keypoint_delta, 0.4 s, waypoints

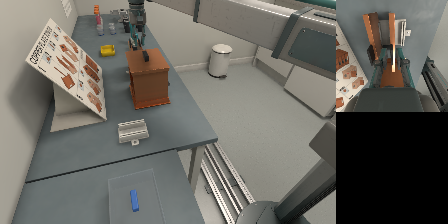R -134 325 872, -2 100 -1, 96 3 27, 20. Base. Camera 480, 0 66 75, 100 0 0

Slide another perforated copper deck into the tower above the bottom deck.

R500500500518500505482499495 B500500500
